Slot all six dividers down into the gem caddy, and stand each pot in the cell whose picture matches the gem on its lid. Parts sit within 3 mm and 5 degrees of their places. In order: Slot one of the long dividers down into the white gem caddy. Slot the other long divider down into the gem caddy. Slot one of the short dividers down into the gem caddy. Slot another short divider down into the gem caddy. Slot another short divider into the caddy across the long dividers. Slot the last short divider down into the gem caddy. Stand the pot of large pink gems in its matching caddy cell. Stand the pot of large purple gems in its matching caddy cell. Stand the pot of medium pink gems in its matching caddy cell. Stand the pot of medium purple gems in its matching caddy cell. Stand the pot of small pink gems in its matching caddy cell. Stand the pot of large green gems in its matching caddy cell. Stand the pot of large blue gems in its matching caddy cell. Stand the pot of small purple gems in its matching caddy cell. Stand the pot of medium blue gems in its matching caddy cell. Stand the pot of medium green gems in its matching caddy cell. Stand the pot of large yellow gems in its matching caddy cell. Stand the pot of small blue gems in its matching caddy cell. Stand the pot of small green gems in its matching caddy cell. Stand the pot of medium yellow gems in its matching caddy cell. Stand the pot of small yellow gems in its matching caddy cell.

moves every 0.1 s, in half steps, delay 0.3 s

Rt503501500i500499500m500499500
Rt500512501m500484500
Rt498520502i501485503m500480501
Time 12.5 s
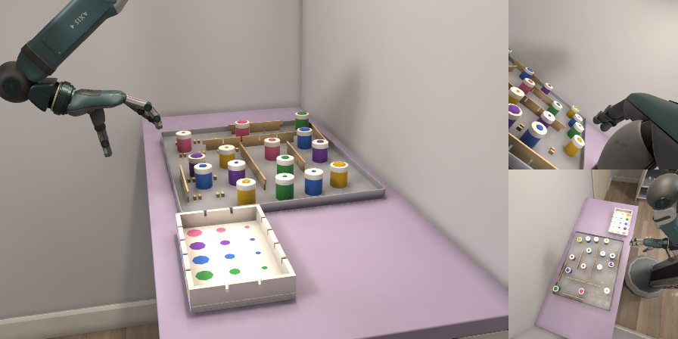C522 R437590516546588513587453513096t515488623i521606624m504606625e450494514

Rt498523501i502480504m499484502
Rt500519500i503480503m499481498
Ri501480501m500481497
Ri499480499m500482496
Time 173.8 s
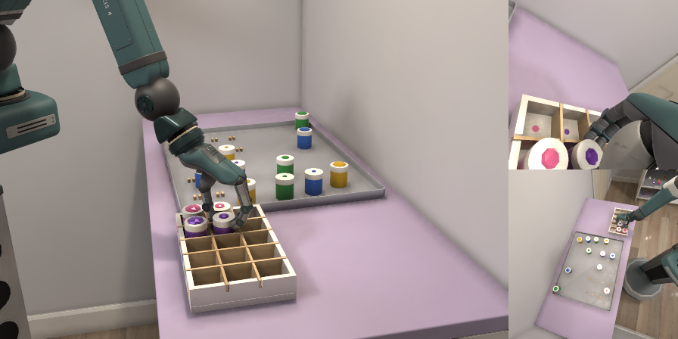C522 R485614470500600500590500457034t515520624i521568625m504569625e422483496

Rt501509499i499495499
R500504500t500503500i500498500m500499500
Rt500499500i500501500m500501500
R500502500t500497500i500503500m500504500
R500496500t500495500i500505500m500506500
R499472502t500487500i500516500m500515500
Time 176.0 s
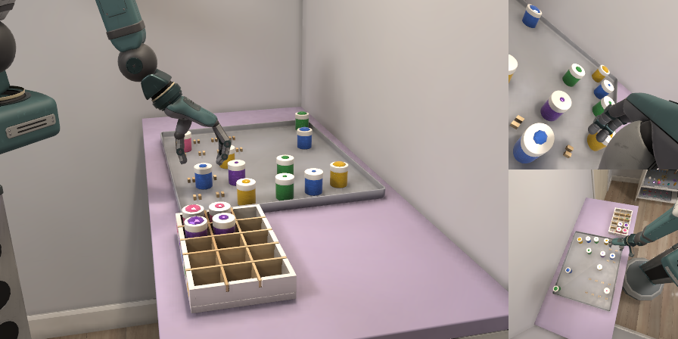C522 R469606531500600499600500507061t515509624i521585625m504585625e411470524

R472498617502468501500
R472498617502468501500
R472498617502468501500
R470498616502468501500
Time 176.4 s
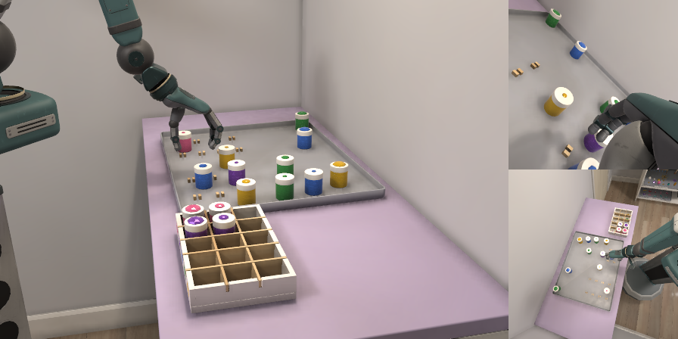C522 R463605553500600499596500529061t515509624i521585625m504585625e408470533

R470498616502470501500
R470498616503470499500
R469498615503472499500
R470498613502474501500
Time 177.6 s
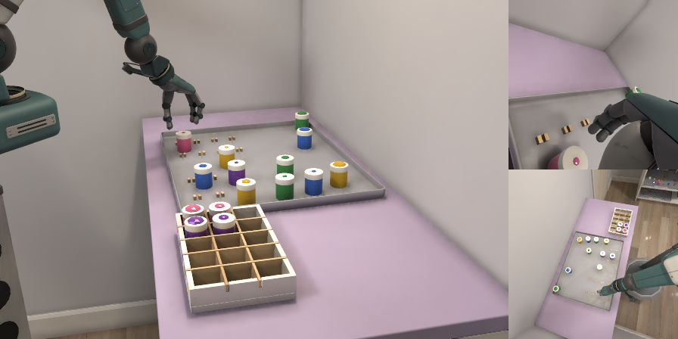C522 R451608602500600500574500568061t515509624i521585625m504585625e406475555

R500526500
R501534503i500495500m500495500
R501534503t500504500i500495500m500495500
R500526500t500504500i500495500m500495500
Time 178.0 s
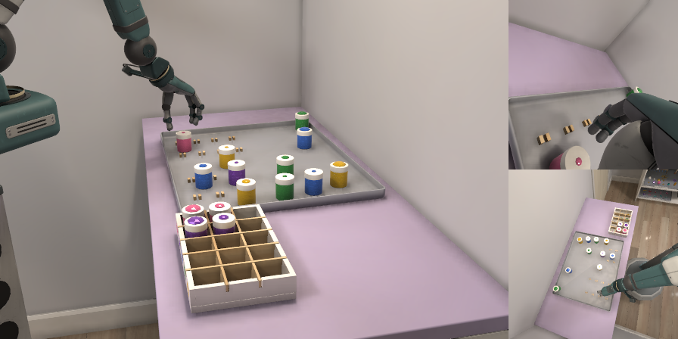C522 R451611602500600500574500568054t515513624i521582625m504581625e407477557

R500516500i500495500m500495500
R500508500t500504500i500495500m500495500
R500504500t500504500i500495500m500495500
Rt500504500i500495500m500495500
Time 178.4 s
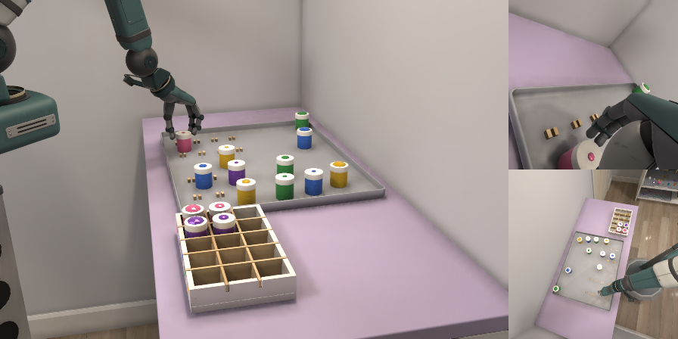C522 R451616602500600500574500568044t515517624i521576625m504576625e410481560

Rt500504500i500495500m500495500
Rt500499500i500495500m500500499
Ri500495500m500500499
R501498498t500504499i500499499m500498499
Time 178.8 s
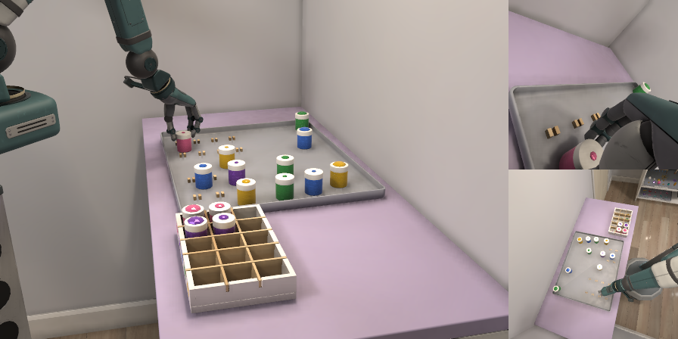C522 R451617602500600500574500568036t515520625i521570625m504571626e411481560

R501480498t501511498i500497499m500496499
R503462490500502500500i500498499
R514454462500510500500i500496499m500496499
R525460429500518500500t500509499i500495499
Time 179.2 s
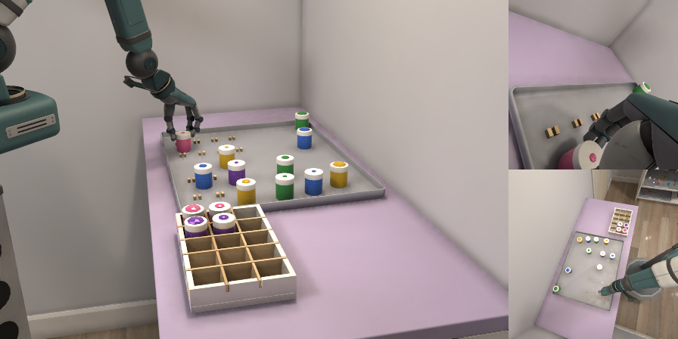C522 R451615602500600500574500568034t515520624i521569625m504570625e410480559

R535470407500524500500
R539480396500526500500t500510498i499494499m500495499
R540484390498528499500t500512498
R543484389498530499500t500513497i499493498m500494498
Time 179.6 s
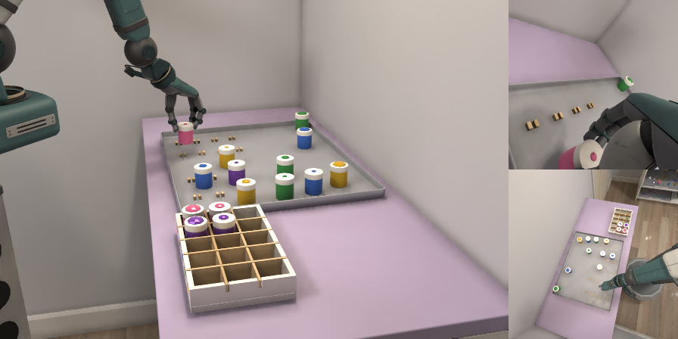C522 R455607591500600501580500559033t516521624i521568625m504570625e407473550

R544484387500530500500
R542484386499532502500
R542484386497532501500m501494499
R543484384498530499500
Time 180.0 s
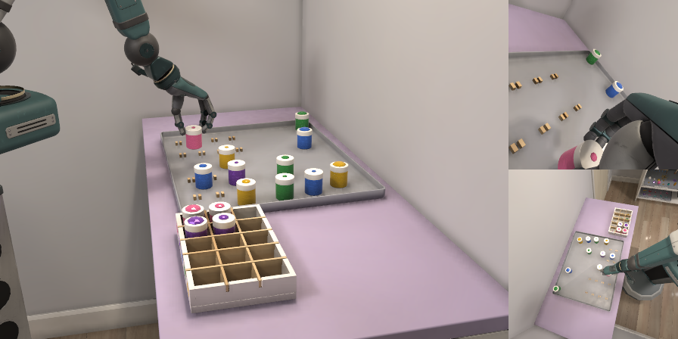C522 R463604569500600501591500542033t515521624i521568625m504570625e407470539

R542484386498530499500
R542484386498530499500
R543484384498530499500
R541484383498530499500
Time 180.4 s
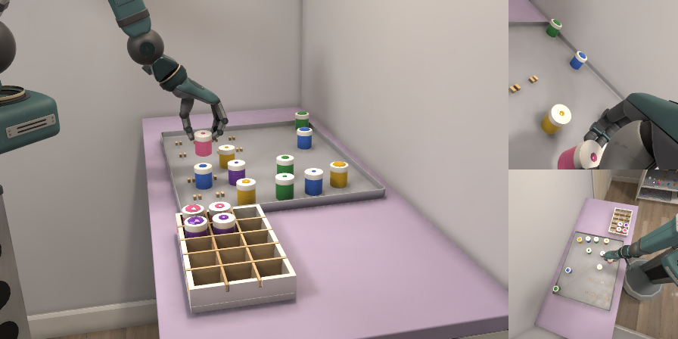C522 R471601548500600501598500521033t515521624i521568625m504570626e407468530

R541482383500530500500
R540482385500528500500
R541484383498526499500
R540484385498524499500
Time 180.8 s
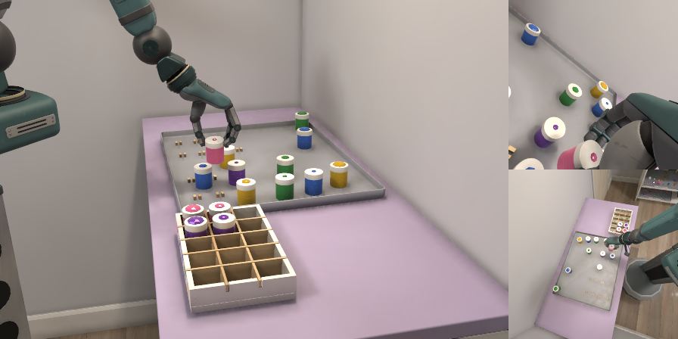C522 R480597526500600501600500500033t515521624i521568625m504570626e407468522

R540484385497524501500
R538486386500524500500
R537496390498522499500
R533508402498518499500
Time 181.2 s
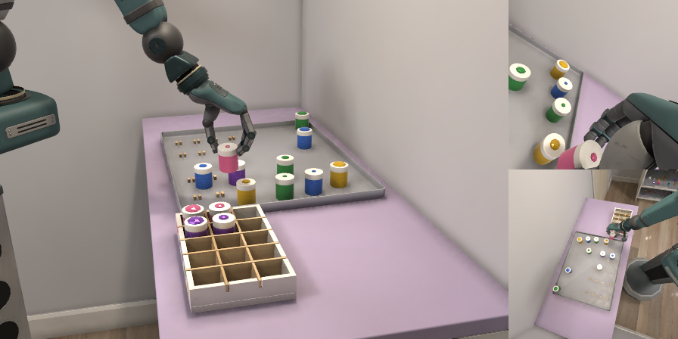C522 R488594505500600501598500482033t515521624i521568625m504570626e409469514

R522524432498512499500
R509534464
R501526487
hold
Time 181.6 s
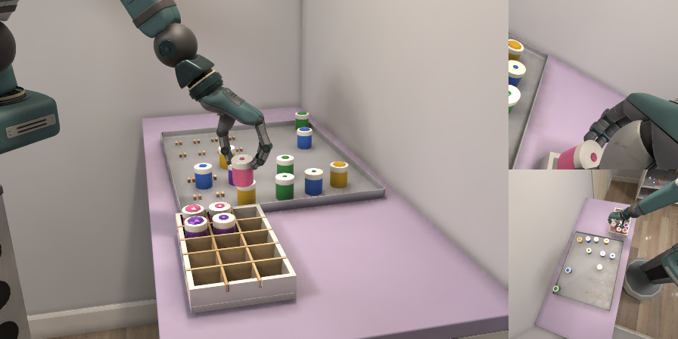C522 R495595487500600501595500470033t515521624i521568625m504570626e414473507

hold
hold
R500500500497496501500
R502500501493492501500
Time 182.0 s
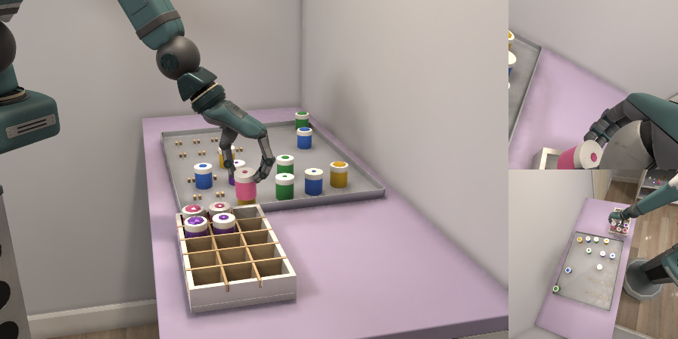C522 R495598485500600500595500469033t515521624i521568625m504570626e416475506

R501500503490486501500
R500502504488484500500
R500502504490486501500
R499502502493490501500i500494499m500493498
